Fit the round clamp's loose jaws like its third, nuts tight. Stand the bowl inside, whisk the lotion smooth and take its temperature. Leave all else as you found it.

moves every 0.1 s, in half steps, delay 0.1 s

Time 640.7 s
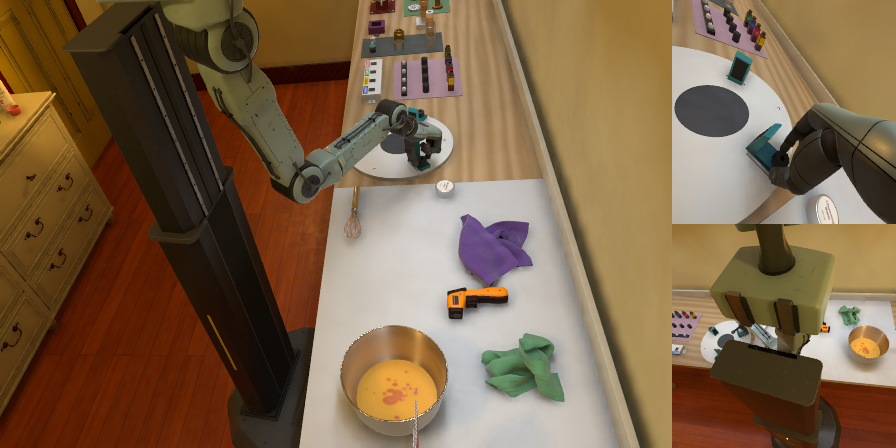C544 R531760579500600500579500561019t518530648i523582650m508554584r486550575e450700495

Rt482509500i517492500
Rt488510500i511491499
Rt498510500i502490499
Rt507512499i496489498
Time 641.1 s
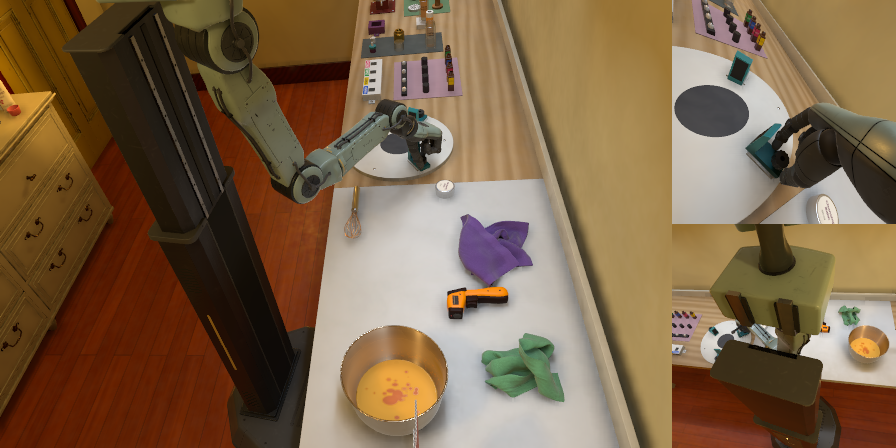C544 R531760579500600500579500561006t500539649i539574650m508554584r486550575e450700495

Rt510512499i494489497
Rt510506500i495493498
Rt510505500i494493498
Rt511505499i494494497
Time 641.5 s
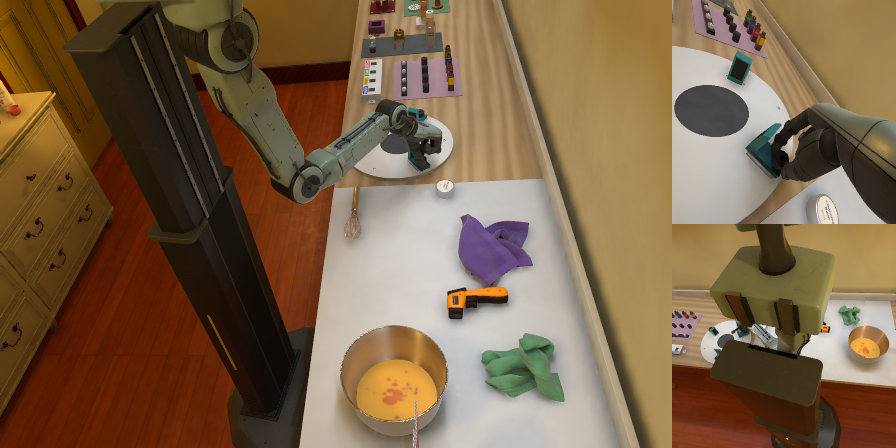C544 R531760579500600500579500561001t504543649i536571650m508554584r486550575e450700495

Rt512505498i493494497
Rt513506497i492494496
Rt514507497i492493497
Rt513509497i493491497
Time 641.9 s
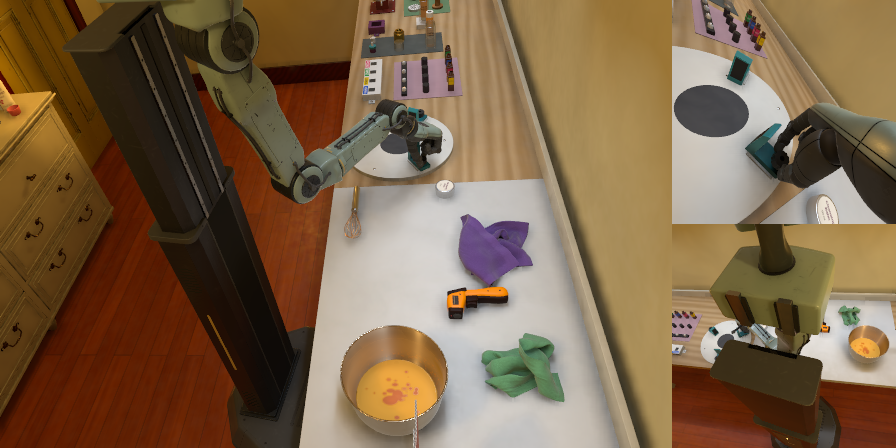C544 R531761579500600500579500561008t511537649i529576650m508554584r486550575e450700495

Rt511511497i494490497
Rt510512497
Rt504499500i498502500
Rt502496499i499505500
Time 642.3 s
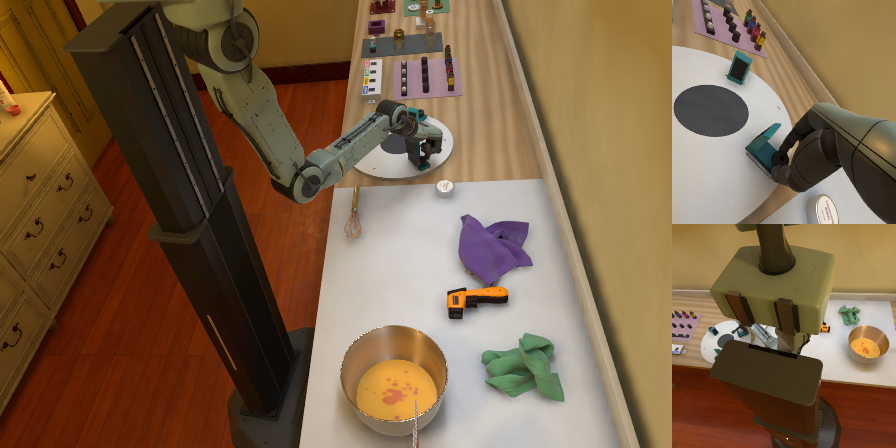C544 R531761579500600500579500561012t520535649i520578650m508554584r486550575e450700495

Rt501496500
Rt494497500i505502500
Rt486502500i513498500
Rt481507500i518493500
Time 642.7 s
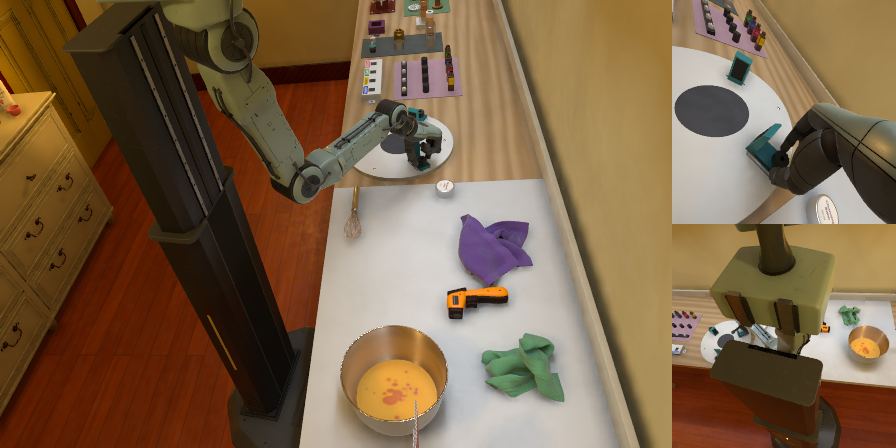C544 R531760579500600500579500561018t517531649i523582650m508554584r486550575e450700495

Rt484510500i514491500
Rt494510499i506491499
Rt504511499i497490498
Rt510512499i494488497
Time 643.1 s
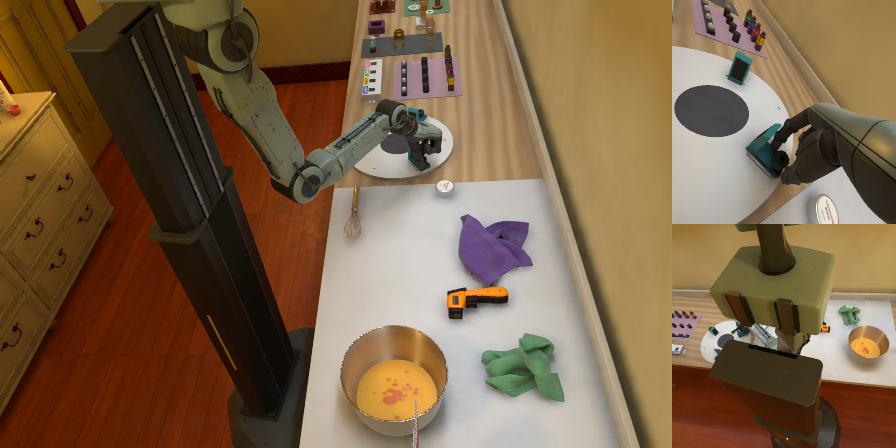C544 R531760579500600500579500561002t500541649i539572650m508554584r486550575e450700495

Rt510506500i494492498
Rt510505500
Ri495494498
Rt510506499i494494497
